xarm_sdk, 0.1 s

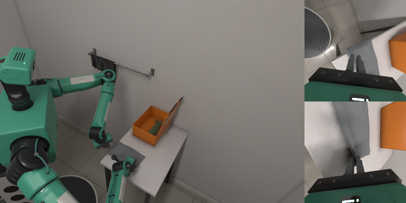R 539 -135 23, 52 43 -74, 57 48 67, 8. L 403 20 77, 29 23 -93, 94 9 32, 9. Base. Camera 312 -755 1063, 35 71 -61, 93 -36 10
right.set_servo_cartesian([539.2, -134.8, 23.3, 137.7, 0.1, 130.1])
right.set_gripper_position(66)
left.set_servo_cartesian([403.1, 19.9, 77.4, 161.2, -10.9, 99.2])
left.set_gripper_position(66)
base.move(0.0, 0.0, 0.0)

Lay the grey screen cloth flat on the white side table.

right.set_servo_cartesian([539.3, -134.7, 23.3, 137.7, 0.1, 130.0])
right.set_gripper_position(58)
left.set_servo_cartesian([411.2, 24.3, 74.8, 164.9, -10.9, 91.4])
left.set_gripper_position(72)
